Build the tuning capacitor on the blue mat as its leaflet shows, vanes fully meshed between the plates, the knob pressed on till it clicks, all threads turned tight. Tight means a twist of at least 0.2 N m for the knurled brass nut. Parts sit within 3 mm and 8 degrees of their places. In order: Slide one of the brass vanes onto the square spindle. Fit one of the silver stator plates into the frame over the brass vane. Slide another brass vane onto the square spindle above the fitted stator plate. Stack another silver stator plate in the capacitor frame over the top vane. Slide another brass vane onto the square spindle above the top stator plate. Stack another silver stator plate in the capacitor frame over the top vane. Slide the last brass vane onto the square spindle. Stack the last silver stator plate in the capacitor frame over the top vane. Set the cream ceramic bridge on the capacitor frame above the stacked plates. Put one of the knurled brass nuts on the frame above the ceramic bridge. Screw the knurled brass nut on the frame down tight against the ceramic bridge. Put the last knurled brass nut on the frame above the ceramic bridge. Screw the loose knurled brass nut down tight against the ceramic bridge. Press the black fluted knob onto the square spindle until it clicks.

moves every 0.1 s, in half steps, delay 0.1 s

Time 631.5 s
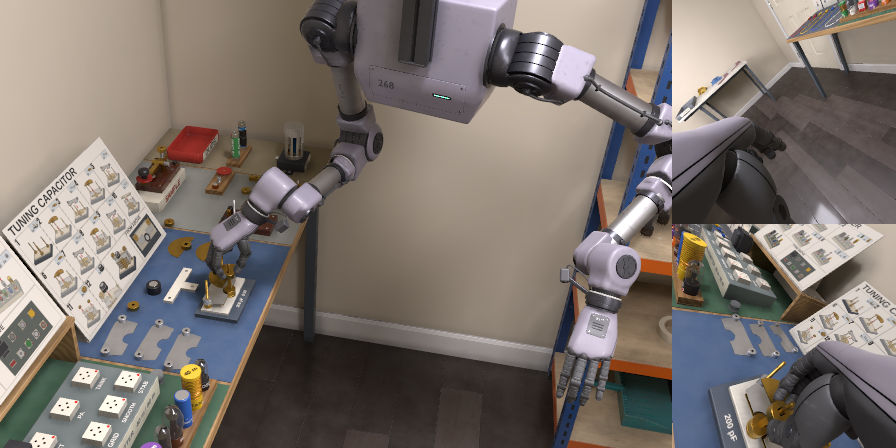C534 R449768597494600500409495458019t515530624i522564625m505563625r488543556l472540551e523721673 L620758513500600500544500590096t515512623i526395624m505394625r484394622l460398603e679674591

R500530500
R500520500t501509498i500495499m500495498
R498508500t500503499i500498499m500498499
R498504500t500499500i500501500m500501500
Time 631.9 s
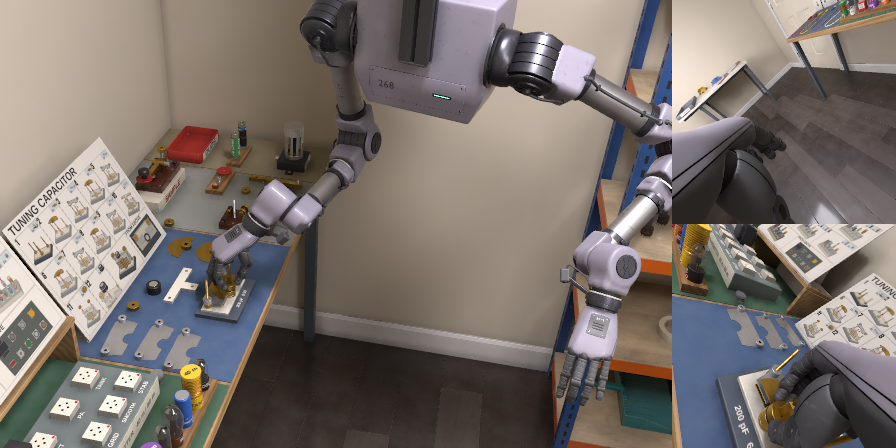C534 R449775597494600500409495458019t514530624i522564625m505564625r488543556l472540551e522721673 L620758513500600500544500590096t515512623i526395624m505394625r484394622l460398603e679674591

hold
Ri500501500m500501500
Rt500499500i500501500m500501500
Rt500497500i500503500m500503500
Rt501494500i501505500m500506500r500499503l500499502
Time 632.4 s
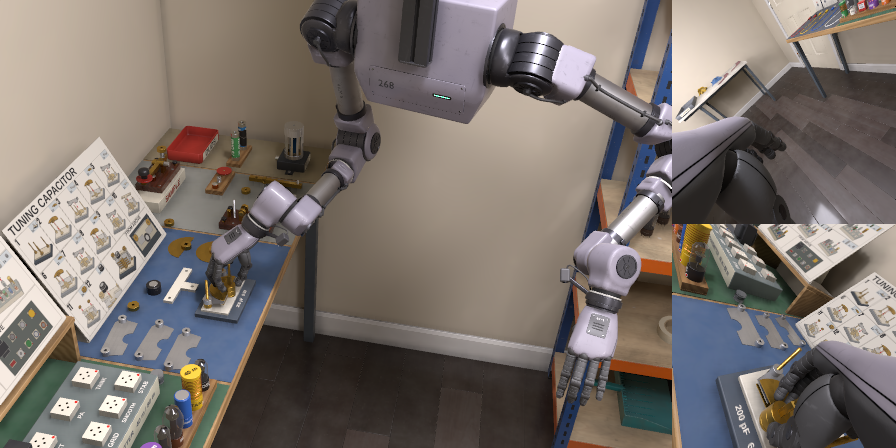C534 R449776597494600500409495458023t514527624i522565625m505565626r488543556l472540551e521721673 L620758513500600500544500590096t515512623i526395624m505394625r484394622l460398603e679674591

Ri500505500r500498506l501498505
Rt501498500r500497507l501497505
Rr500499506l500498506
Rr500500504
